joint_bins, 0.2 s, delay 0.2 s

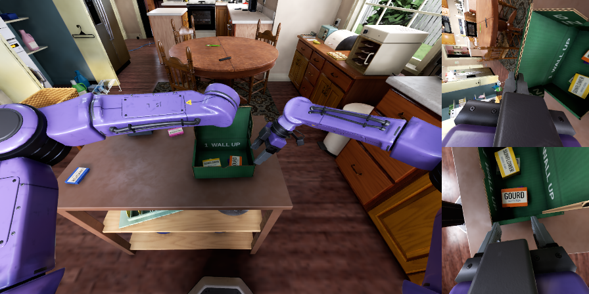R joints 115 39 58 87 -24 -72 -42, 552 -121 883, -3 46 -89, 100 5 0, 66. L joints 115 23 81 100 -95 -95 25, 606 29 1048, 84 6 -54, -54 -4 -84, 7. Torso joints 632. Base. Head 2 46. Camera 125 2 1350, 70 2 -71, 3 -100 0

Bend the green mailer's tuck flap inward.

128 128 128 128 128 128 128 180 123 127 114 138 90 119 155 23 129 128 128 128 128 128
